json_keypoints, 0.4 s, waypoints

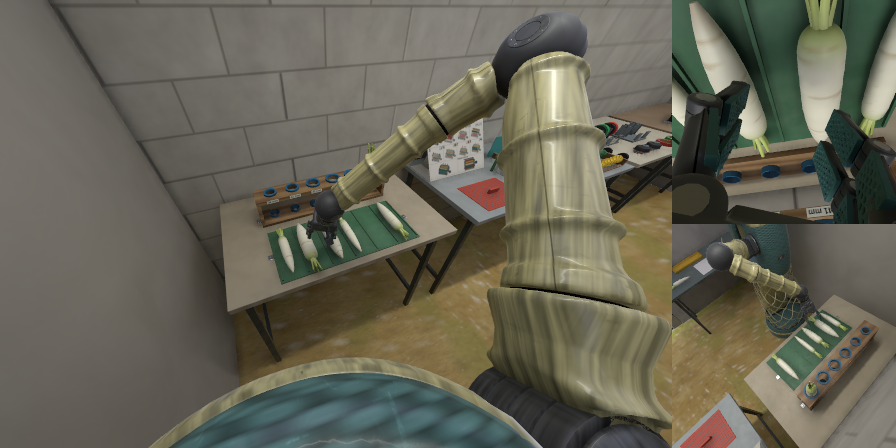R 710 -137 906, 44 5 -90, 30 93 20, 67. Camera 129 -24 1515, 69 -20 -69, -28 -96 0
{"arm": {"points": [656.5, -142.3, 1013.9, 696.6, -177.2, 897.8, 722.5, -96.0, 914.9]}}

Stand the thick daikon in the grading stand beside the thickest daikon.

{"arm": {"points": [625.2, -97.5, 999.4, 682.7, -135.1, 891.8, 673.1, -48.7, 891.6]}}
